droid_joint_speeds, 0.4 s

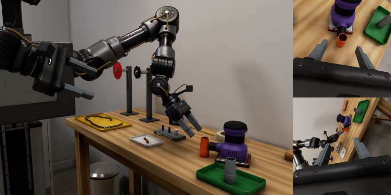R joints 76 19 -45 116 -65 -6 -28, 479 71 1123, 13 91 -39, 52 -40 -76, 60. L joints -25 124 -14 140 -23 -48 -23, 421 508 912, 62 29 -73, 42 -91 0, 75. Torso joints 661. Camera 1093 -221 1197, -79 60 -16, 60 80 0

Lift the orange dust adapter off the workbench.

[0.00, 0.00, 0.00, -0.01, 0.00, 0.00, 0.00, 0.46, -0.08, -0.05, 0.04, -0.04, 0.02, -0.02, -0.04, 0.32, 0.000]
